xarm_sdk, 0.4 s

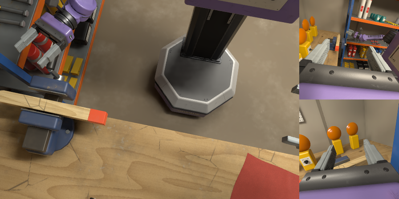R 394 -551 1115, 91 -40 12, -41 -91 1, 71. L 469 87 1296, -9 -99 -7, -100 9 1, 94. Camera 623 -173 1837, -23 -5 -97, -20 98 0
right.set_servo_cartesian([394.5, -551.0, 1114.9, 6.5, -82.9, 149.5])
right.set_gripper_position(639)
left.set_servo_cartesian([468.5, 86.7, 1296.3, 174.3, -86.0, -89.5])
left.set_gripper_position(850)

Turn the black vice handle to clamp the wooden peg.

right.set_servo_cartesian([353.6, -541.3, 1098.3, 9.5, -87.3, 164.5])
left.set_servo_cartesian([469.0, 86.9, 1296.2, 174.2, -86.0, -89.3])
